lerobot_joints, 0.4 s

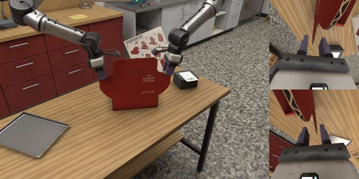R joints 69 16 -107 96 70 -60 -15, 417 24 225, -4 19 -98, 98 18 -1, 35. L joints 44 72 -82 115 68 -54 -35, 360 346 227, 4 -21 -98, -98 -18 0, 34. Torso joints 597. Base. Camera 1359 240 740, -84 -5 -53, -6 100 0
{"right_j1.pos": 69.1, "right_j2.pos": 16.2, "right_j3.pos": -107.2, "right_j4.pos": 96.0, "right_j5.pos": 69.9, "right_j6.pos": -59.6, "right_j7.pos": -15.1, "right_grip.pos": 37, "left_j1.pos": 43.6, "left_j2.pos": 71.6, "left_j3.pos": -81.9, "left_j4.pos": 114.6, "left_j5.pos": 67.8, "left_j6.pos": -54.0, "left_j7.pos": -34.7, "left_grip.pos": 37, "t1.pos": 597.0, "forward.pos": 0.0, "left.pos": 0.0, "turn_left.pos": 0.0}

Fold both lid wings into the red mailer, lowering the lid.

{"right_j1.pos": 66.0, "right_j2.pos": 13.5, "right_j3.pos": -109.1, "right_j4.pos": 89.9, "right_j5.pos": 68.6, "right_j6.pos": -55.9, "right_j7.pos": -16.7, "right_grip.pos": 37, "left_j1.pos": 41.2, "left_j2.pos": 67.6, "left_j3.pos": -83.1, "left_j4.pos": 109.9, "left_j5.pos": 64.7, "left_j6.pos": -51.1, "left_j7.pos": -34.1, "left_grip.pos": 37, "t1.pos": 596.6, "forward.pos": 0.0, "left.pos": 0.0, "turn_left.pos": 0.0}
